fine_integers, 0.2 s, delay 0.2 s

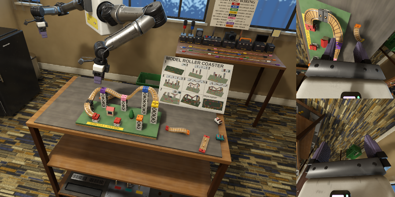R 385 -339 207, 0 0 -100, 0 -100 0, 94. L 263 518 202, 11 -10 -99, -62 -78 1, 51. Base. Camera 604 1459 782, -48 -66 -58, -83 55 6
38512,-33946,20750,31415,8,1,9400,26309,51811,20227,29098,-10090,2087,5102,0,0,0

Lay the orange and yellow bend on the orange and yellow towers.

38525,-33947,20751,31412,10,1,9400,22354,47900,13455,30492,-6289,1494,5102,4,-6,-2
